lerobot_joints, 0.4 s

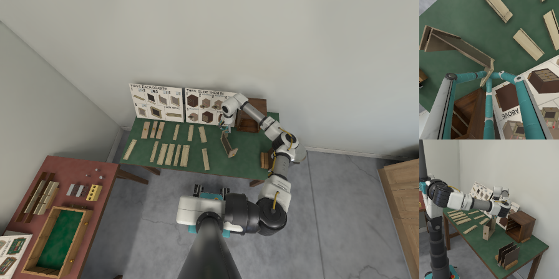R joints 71 26 -77 77 -107 92 -159, 564 -52 162, -3 -1 -100, 88 48 -3, 2, tips 0 -13 198, 3 3 199, -4 3 199. Torso joints 479. Base. Camera 37 1 1180, 39 5 -92, 12 -99 0
{"j1.pos": 71.4, "j2.pos": 25.6, "j3.pos": -77.1, "j4.pos": 77.0, "j5.pos": -106.8, "j6.pos": 92.0, "j7.pos": -159.3, "grip.pos": 1, "thumb_x.pos": 0.0, "thumb_y.pos": -12.6, "thumb_z.pos": 198.5, "index_x.pos": 3.0, "index_y.pos": 2.8, "index_z.pos": 199.0, "middle_x.pos": -4.3, "middle_y.pos": 2.6, "middle_z.pos": 198.8, "t1.pos": 479.0, "forward.pos": 0.0, "left.pos": 0.0, "turn_left.pos": 0.0}

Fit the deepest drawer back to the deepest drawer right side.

{"j1.pos": 70.7, "j2.pos": 25.4, "j3.pos": -77.5, "j4.pos": 76.5, "j5.pos": -107.3, "j6.pos": 91.0, "j7.pos": -159.6, "grip.pos": 13, "thumb_x.pos": 0.0, "thumb_y.pos": 7.3, "thumb_z.pos": 191.5, "index_x.pos": -21.1, "index_y.pos": -12.3, "index_z.pos": 184.8, "middle_x.pos": 19.9, "middle_y.pos": -11.3, "middle_z.pos": 185.6, "t1.pos": 479.0, "forward.pos": 0.0, "left.pos": 0.1, "turn_left.pos": 0.0}
